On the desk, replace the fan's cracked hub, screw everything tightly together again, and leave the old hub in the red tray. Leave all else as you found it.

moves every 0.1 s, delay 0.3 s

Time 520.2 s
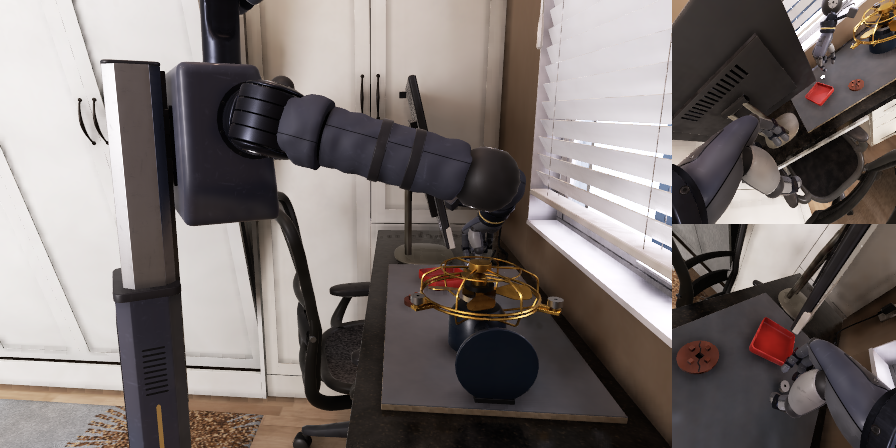C514 R576592516499600500491500600021t515522625i515572626m506543574r490540566l478539559e543526419 L484533588500600500400500509056t515489625i524418625m506418625r490460566l478461559e376501602

R496503508
R492499507
hold
R486494505501496499500
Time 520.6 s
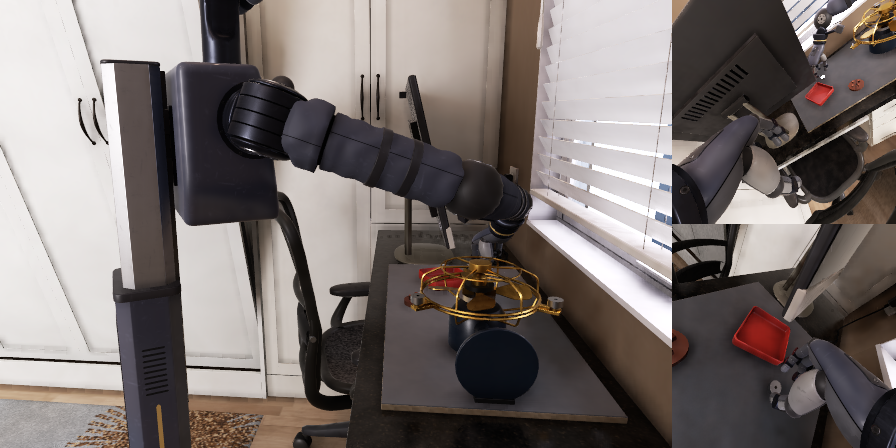C514 R583599522499600500490500600021t515522625i515572626m506543574r490540566l478539559e542531430 L484533588500600500400500509056t515489625i524418625m506418625r490460566l478461559e376501602

hold
hold
hold
hold
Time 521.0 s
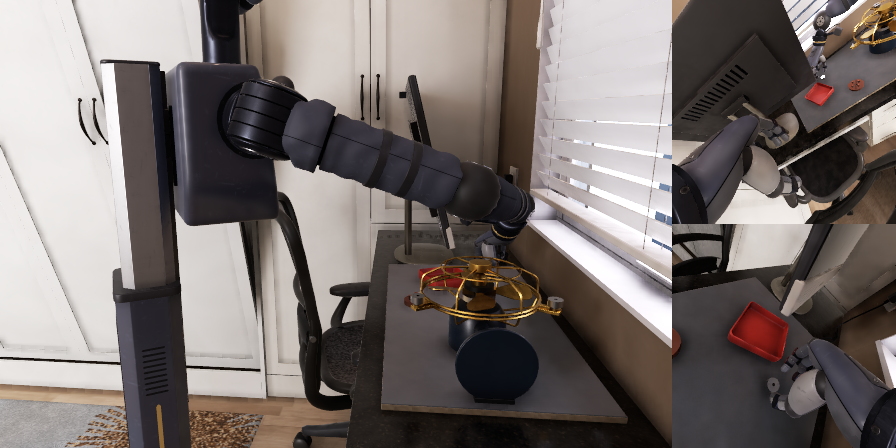C514 R585600522499600500491500600021t515522625i515572626m506543574r490540566l478539559e542532432 L484533588500600500400500509056t515489625i524418625m506418625r490460566l478461559e376501602

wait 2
R485498507
R485502508
R485507509
R484509509
R483505509502495499500
R484500509
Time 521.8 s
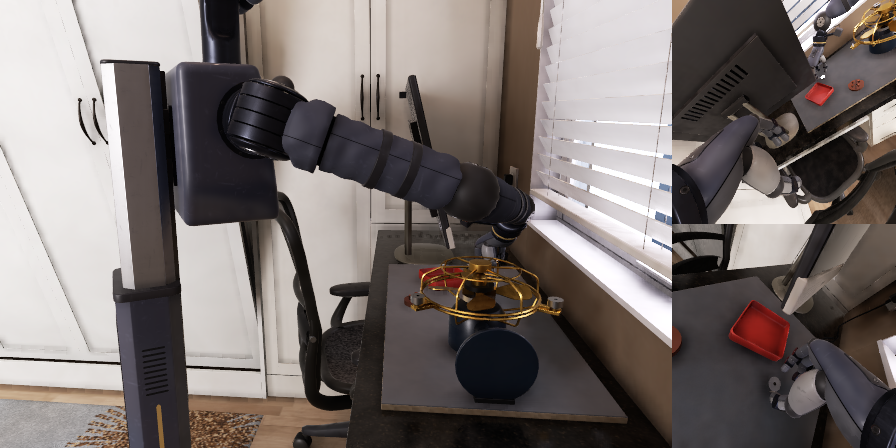C514 R585602522499600500491500600021t515522625i515572626m506543574r490540566l478539559e541532432 L484533588500600500400500509056t515489625i524418625m506418625r490460566l478461559e376501602

hold
hold
hold
R482492510
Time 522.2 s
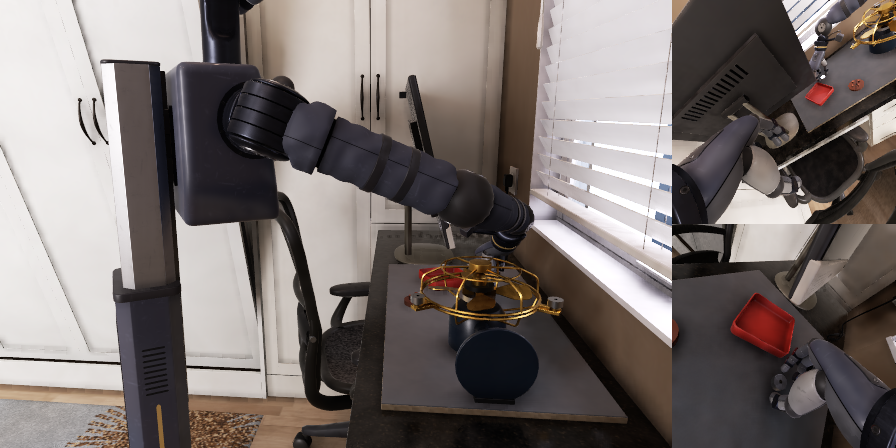C514 R585608522499600500491500600021t515522625i515572626m506543574r490540566l478539559e540536435 L484533588500600500400500509056t515489625i524418625m506418625r490460566l478461559e376501602

hold
R482491511
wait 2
R482491510
hold
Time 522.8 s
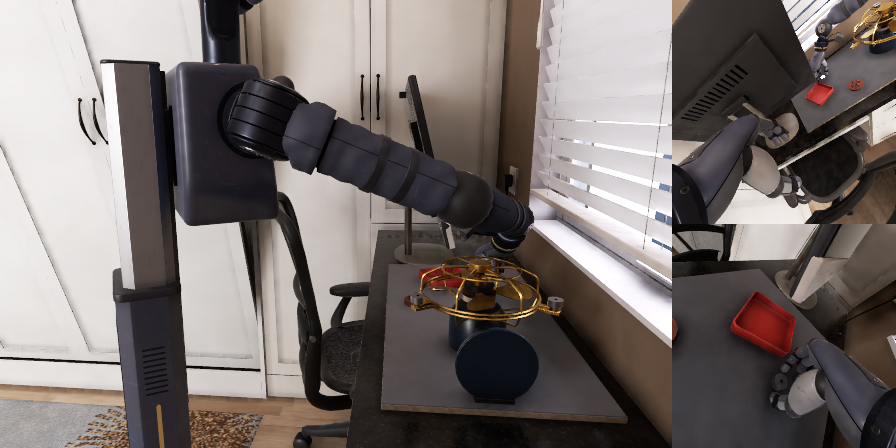C514 R585608522499600500491500600021t515522625i515572626m506543574r490540566l478539559e540535435 L484533588500600500400500509056t515489625i524418625m506418625r490460566l478461559e376501602

Rt501504500i500497500
Rt500511500i500489500
Rt500505499i500496499
Rt501508498i501493498m500500498r500500498l501500499
Rt501508497i501493497m500500497r500500497l501500497
Rt501505499i501495499m500500497r500500497
